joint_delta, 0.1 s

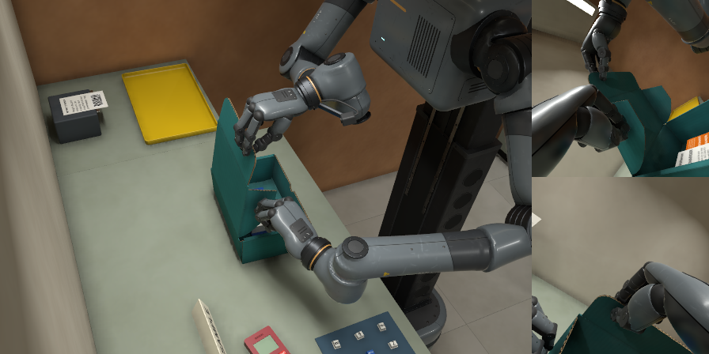R joints 31 9 -60 113 -32 -96 67, 510 68 288, 50 -1 -87, 86 -8 50, 0, tips 18 38 123, 24 52 125, 6 52 124, -14 43 56. L joints 2 46 -14 101 138 -52 -92, 496 129 154, 28 -77 -57, -19 54 -82, 0, tips 16 -44 122, 24 -52 125, 6 -49 123, -14 -43 56. Torso joints 778. Base. Camera 838 773 979, -33 -63 -70, -91 42 5

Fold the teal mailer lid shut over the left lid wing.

R467550432513398548575500t504517493i499489495m500490495r500500500 L504499499495500493500500t503483493i499511495m500507496r500500500
